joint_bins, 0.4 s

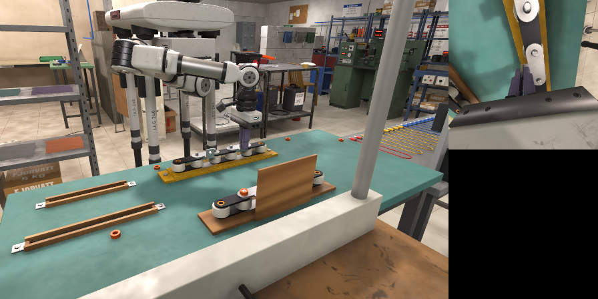R joints 71 109 -86 129 -72 82 152, 602 -30 70, -1 0 -100, -100 10 1, 5. Torso joints 589. Base. Camera 1245 -577 399, -75 54 -38, 58 81 2

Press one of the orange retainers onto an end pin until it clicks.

128 128 129 128 128 128 128 50 128 128 128 128
